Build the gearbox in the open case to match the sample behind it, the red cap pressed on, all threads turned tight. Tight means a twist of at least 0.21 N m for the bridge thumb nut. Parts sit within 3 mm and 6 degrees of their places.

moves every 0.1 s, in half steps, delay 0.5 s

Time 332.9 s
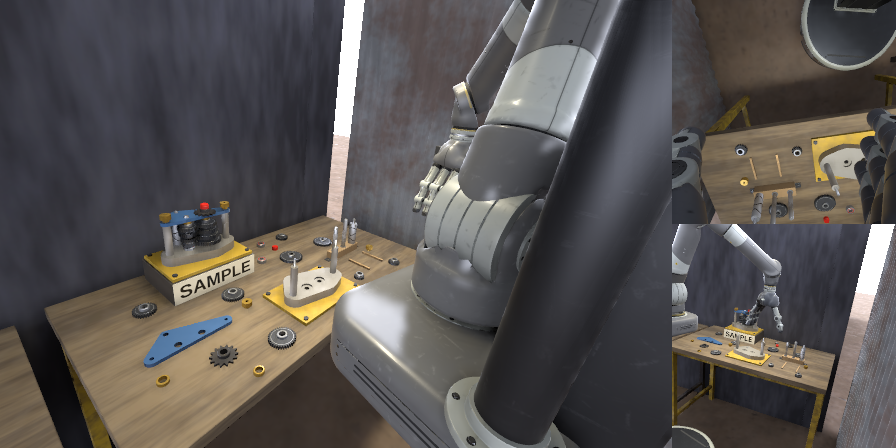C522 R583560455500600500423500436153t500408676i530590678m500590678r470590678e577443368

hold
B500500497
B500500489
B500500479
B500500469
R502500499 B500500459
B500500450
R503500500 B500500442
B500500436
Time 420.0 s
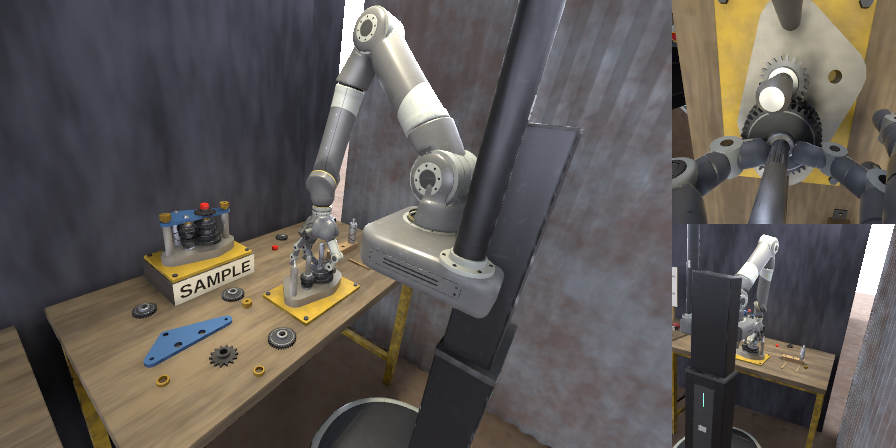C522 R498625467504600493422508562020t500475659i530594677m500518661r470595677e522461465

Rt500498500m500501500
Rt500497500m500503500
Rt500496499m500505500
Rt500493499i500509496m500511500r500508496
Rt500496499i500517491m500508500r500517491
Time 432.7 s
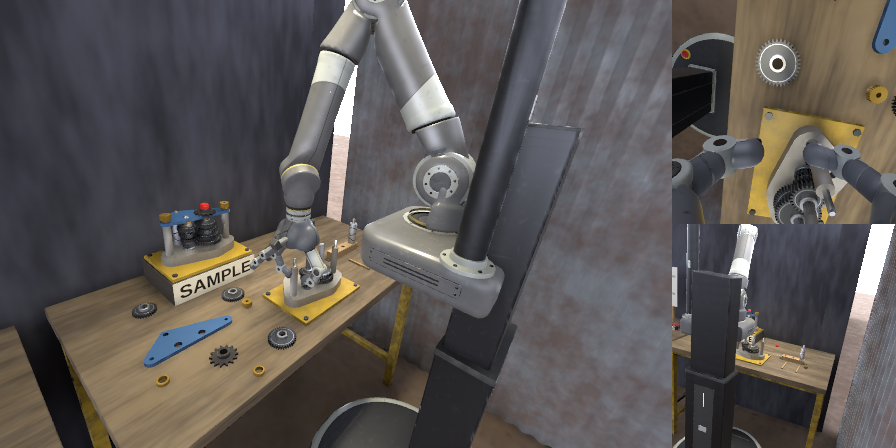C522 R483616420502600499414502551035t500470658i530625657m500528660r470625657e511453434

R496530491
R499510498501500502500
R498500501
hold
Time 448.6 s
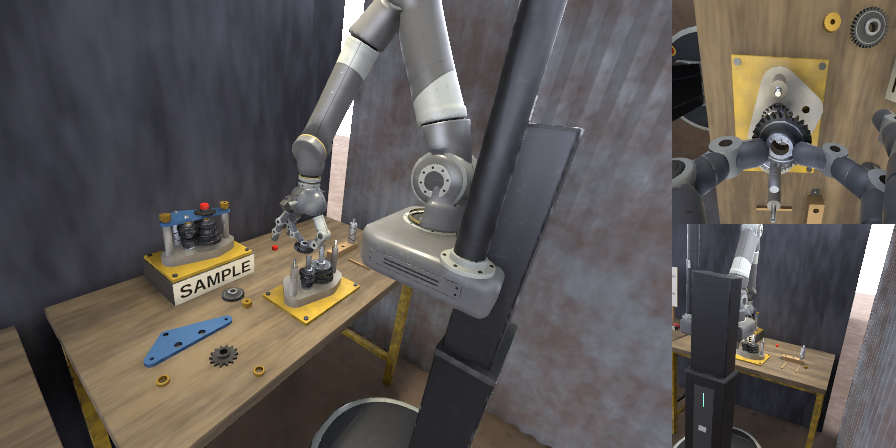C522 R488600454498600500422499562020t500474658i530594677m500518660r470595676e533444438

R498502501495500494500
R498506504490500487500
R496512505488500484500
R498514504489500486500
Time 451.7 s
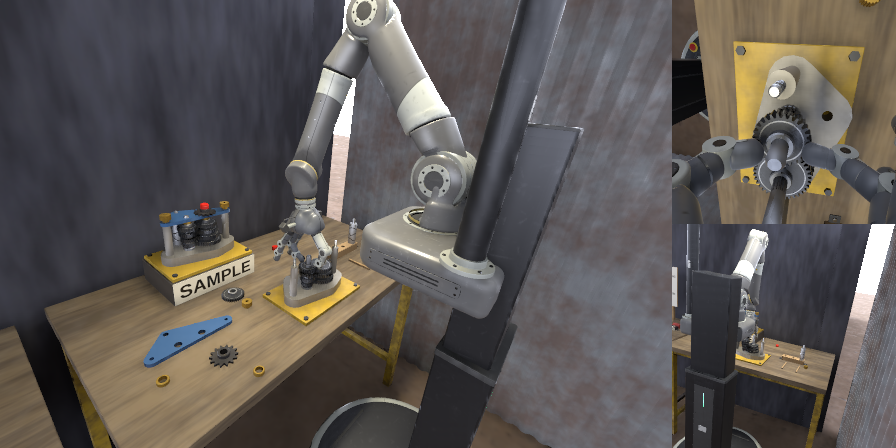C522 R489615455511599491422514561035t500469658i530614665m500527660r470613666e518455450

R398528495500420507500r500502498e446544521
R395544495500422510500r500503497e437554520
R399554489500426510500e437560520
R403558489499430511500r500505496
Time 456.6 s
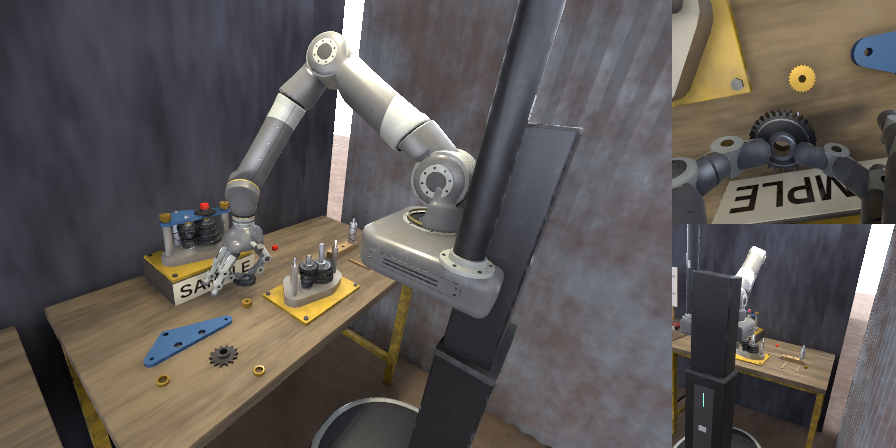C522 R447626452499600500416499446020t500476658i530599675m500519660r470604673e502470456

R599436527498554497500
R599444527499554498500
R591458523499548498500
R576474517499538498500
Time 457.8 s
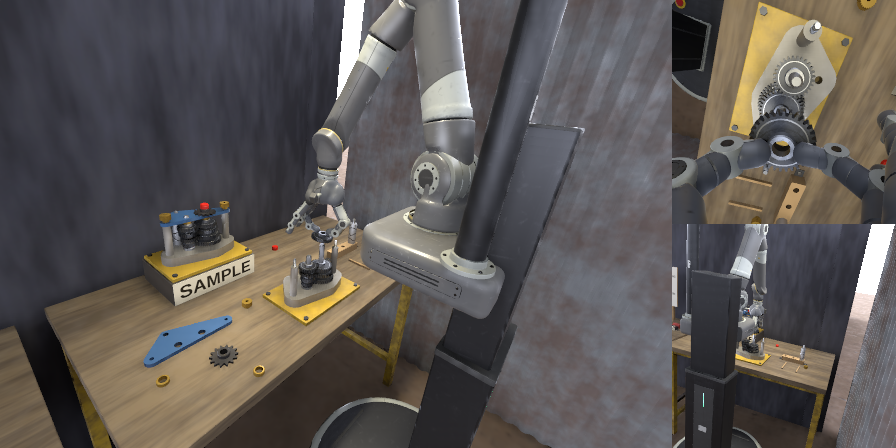C522 R499596466499600500408499540020t500476658i530599675m500519660r470604673e543442441

R498510501494500489500
R498514501496500491500
R500514500498500494500
R500512500
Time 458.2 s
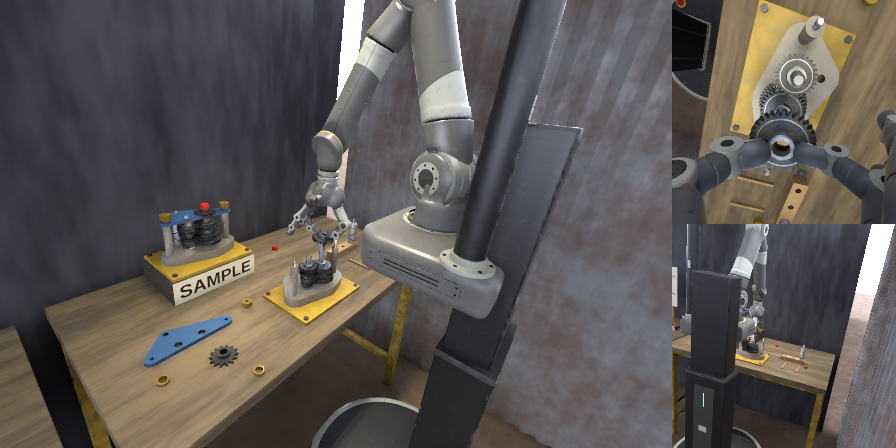C522 R499597466500600500408500540020t500476658i530599675m500519660r470604673e542442442

R499514498
R500522500
R500534500
R500544500
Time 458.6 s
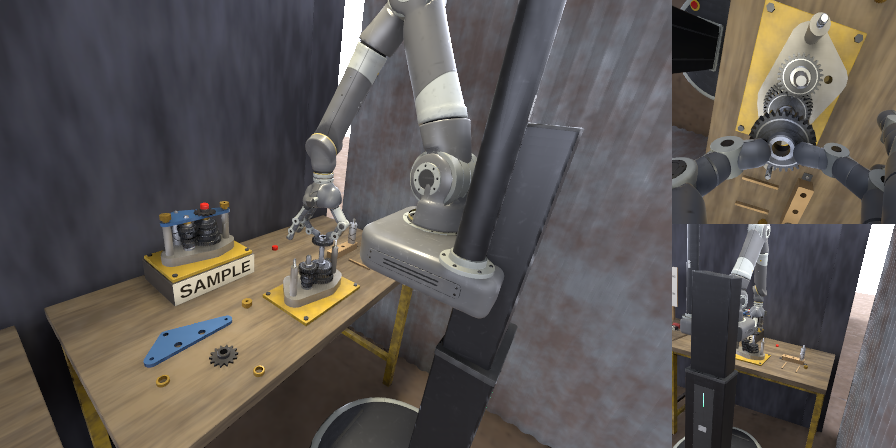C522 R499600466507600496409508540020t500476658i530599675m500519660r470604673e537445447

R500548500
R502544499t500518489m500475486
R502532499
R500518500
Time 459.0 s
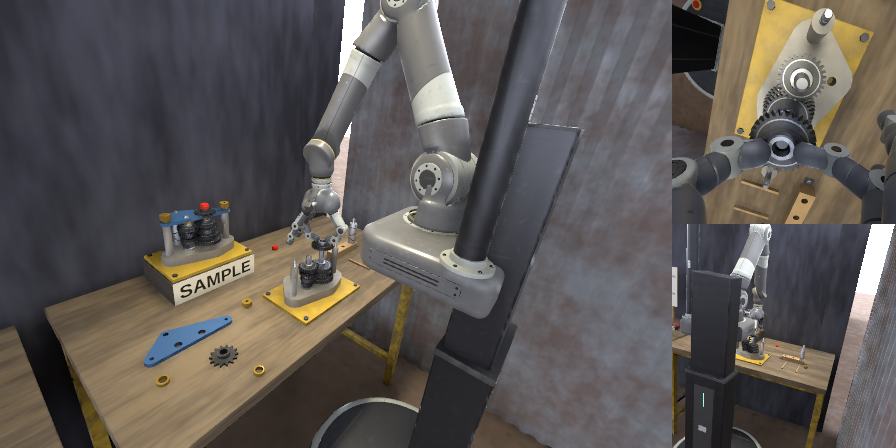C522 R498604466508600496409509540020t500476658i530599675m500519660r470604673e533448450

R500506500
R500500500
hold
hold
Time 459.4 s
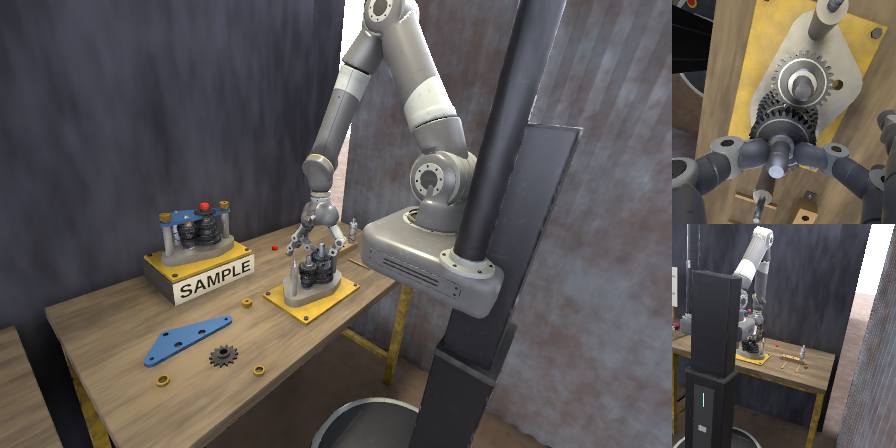C522 R499615466508600496409509540020t500476658i530599675m500519660r470605673e525454456

Rt500509495m500486493r500502499
Rt500499500m500499500r500501500
Rt500498500m500501500
Rt500497500m500503500r500499500
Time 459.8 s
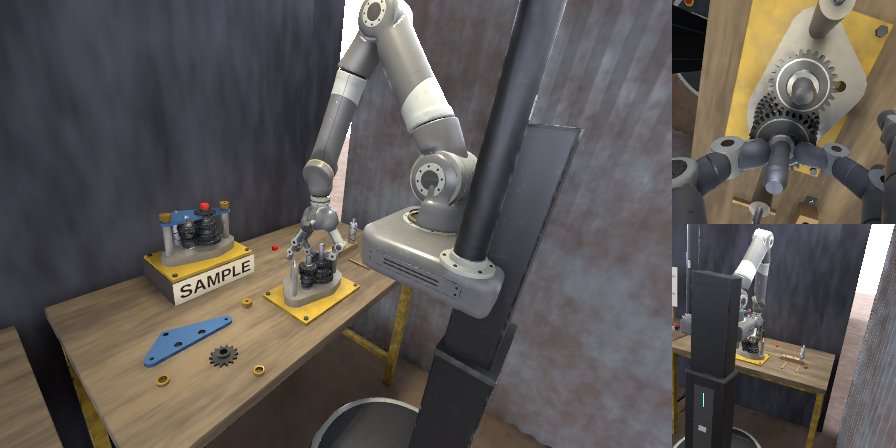C522 R498616466508600496409509540020t500476658i530599675m500519660r470605672e524454456

Rt500496500m500505500
Rt500494500i500507496m500509500r500506496
Rt500496500i500514491m500507500r500516489
R500498500i500515490r500516489
R500490500i500515490r500518487
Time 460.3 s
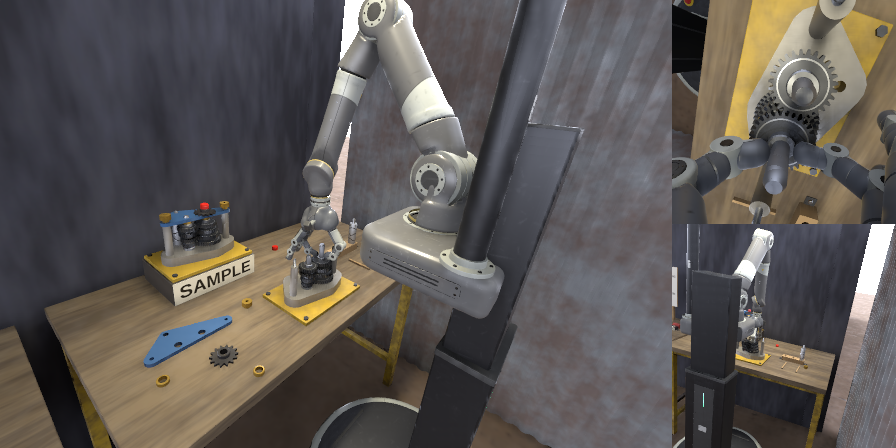C522 R498616466508600496409509540021t500475658i530599675m500519660r470605673e524454456

R499480496t500500499i500514490
R497464482500504500500t500501500i500510492
R491450462500510500500
R479448430500516500500i500504496r500505496
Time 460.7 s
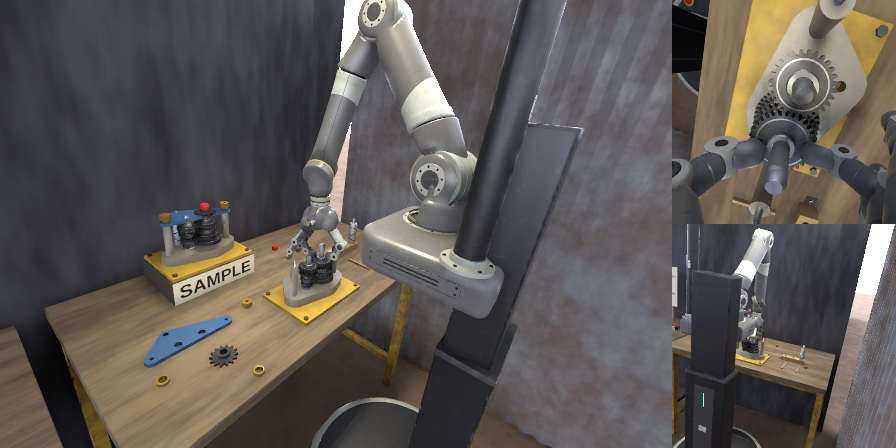C522 R498616466508600496409509540034t500470658i530607670m500527660r470608670e524454456

R471456403498518501500
R465474388500520503500
R465494386501522502500
R466512390501522502500e465504461
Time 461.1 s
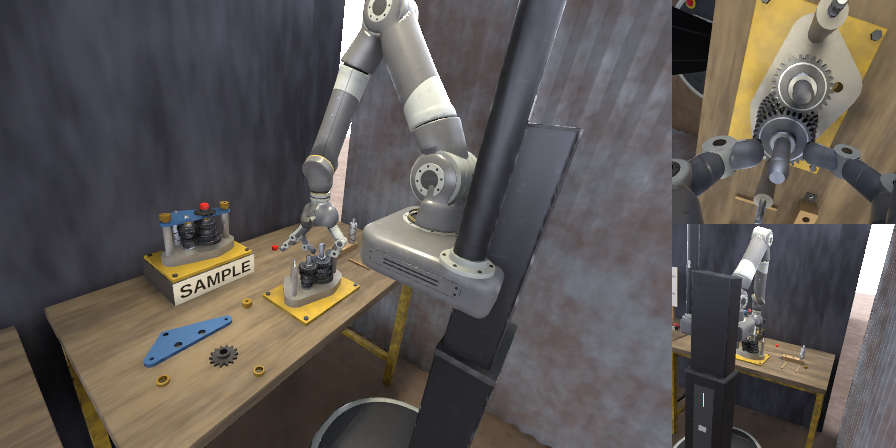C522 R498610463507600496410508542035t500470658i530621660m500528660r470621661e529449450

R468524399501522504500
R471532409501524504500
R473538415500526503500
R472540418500526503500
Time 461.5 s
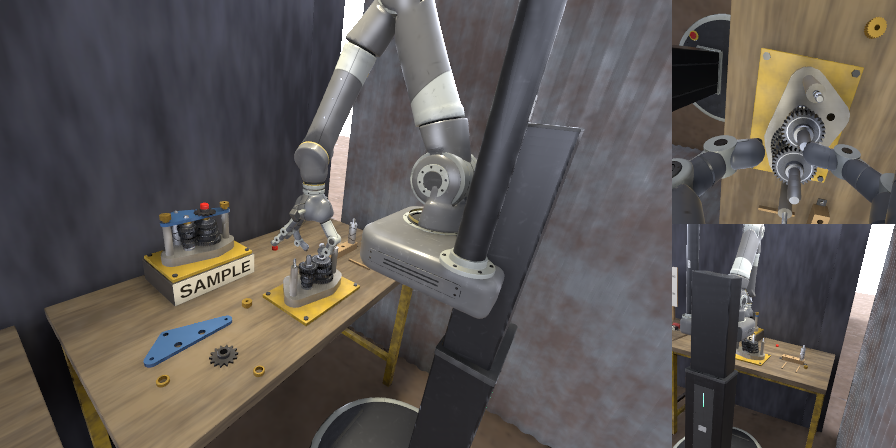C522 R491602442505600496417506555034t500470658i530621660m500528660r470624657e529444435

R472542423502526503500
R476544425502526503500
R475550421502528503500
R471556416502530503500
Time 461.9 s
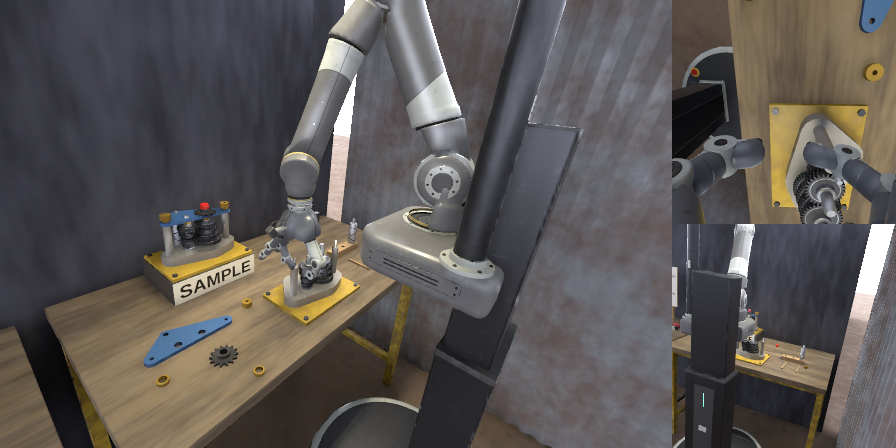C522 R484608420503600498428504569034t500470658i530621660m500528660r470625657e517448425

R470562415502532503500
R471568416501532502500
R478568429500526503500
R486556455500516503500
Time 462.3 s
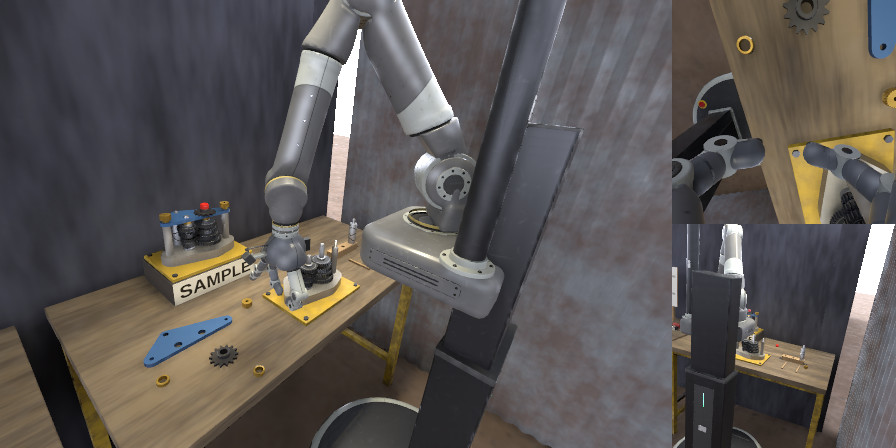C522 R478618402502600499444502583034t500471658i530621660m500528660r470625657e504456409

R493538480500508503500
R498518494
R500504500
hold
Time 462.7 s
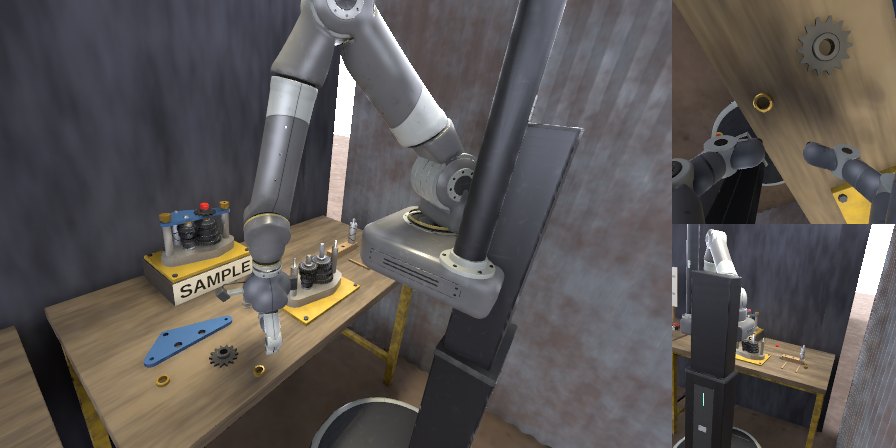C522 R471633384501600500466500594034t500471658i530621660m500528660r470625657e494470390

hold
R501508502
R501516502
R501516502499498498500
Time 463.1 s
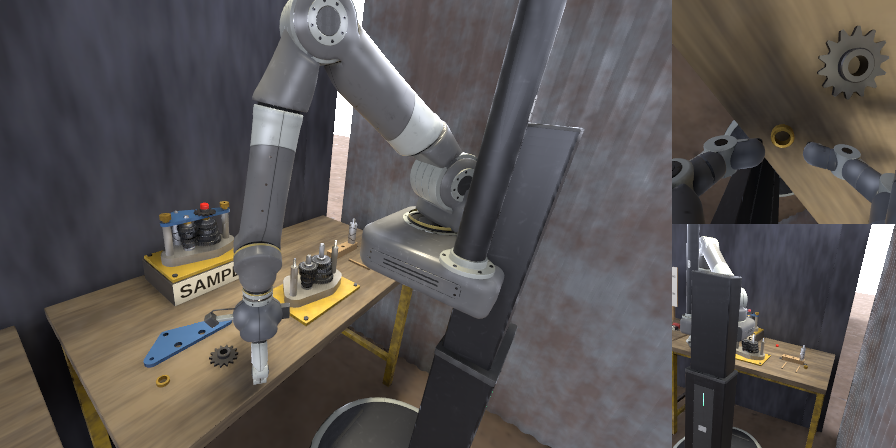C522 R470640379500600500472500596034t500470658i530621660m500528660r470625657e491474386

R500514503i500504497m500499500
R500512503t500502499i500503498m500496499r500498501
R502510499t500502500i500503497m500498500r500500499
Rt500502499i500501499m500497499r500499501
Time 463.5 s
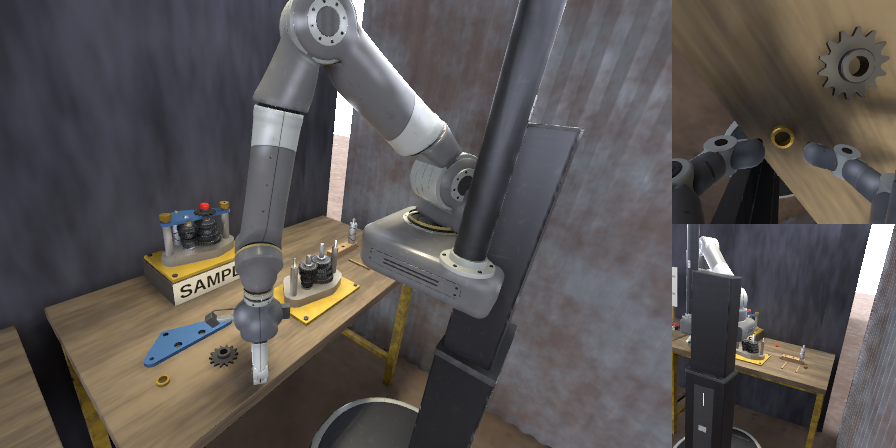C522 R470641380500600500472500596034t500470658i530621660m500528660r470625657e490476386

Rt500499500i500501499m500500501r500502499
R501500502t500503500m500496500
Rt500504500m500495500
Rm500495500
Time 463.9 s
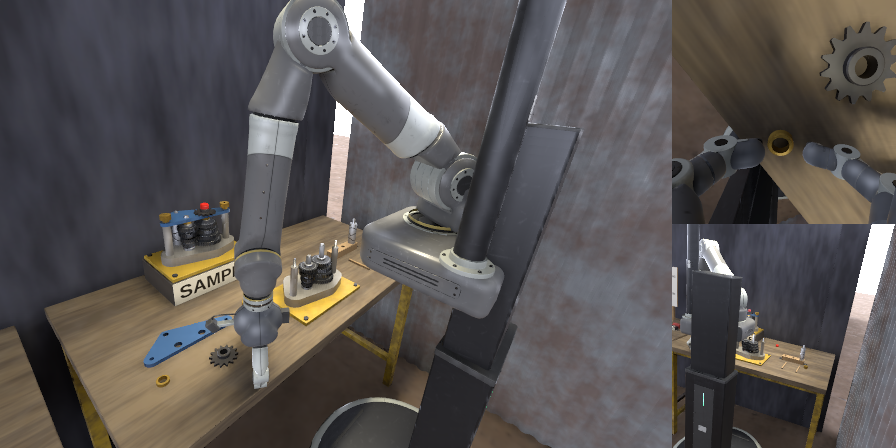C522 R470644380500600500471500596032t500471658i530624658m500526660r470623658e488478387

Rt500504500m500495500
Rt500503500m500495500
Rt500503500m500495500
Rt500504500m500495500
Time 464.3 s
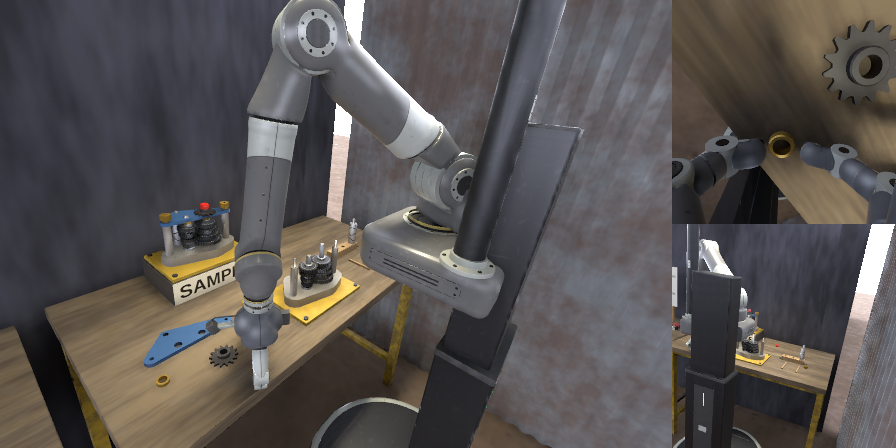C522 R470645380500600500471500596028t500472658i530623659m500524660r470625657e488479387

Rt500500499m500498499
R500500500t500502498i500499501m500495497r500497503
Rt500504497i500495504m500492495r500492507
Ri500491507m500493496r500491508
